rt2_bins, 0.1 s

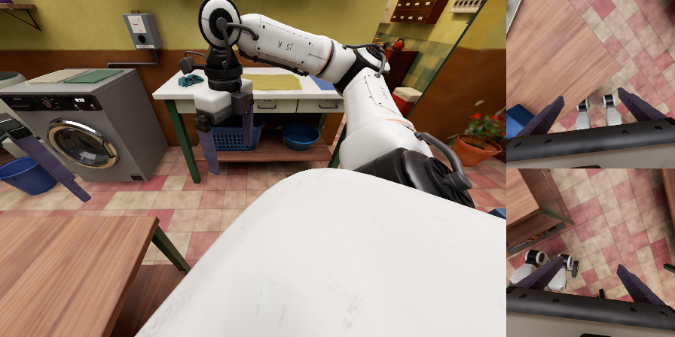R 348 -333 942, 0 0 -100, 0 -100 0, 128. L 440 7 1000, 0 0 -100, 0 -100 0, 128. Base. Head -57 43. Camera 115 -70 1214, 40 -61 -68, -84 -54 0

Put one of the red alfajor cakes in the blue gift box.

0 128 128 128 128 128 128 0 128 128 128 128 128 128 0 128 128 141 128 128
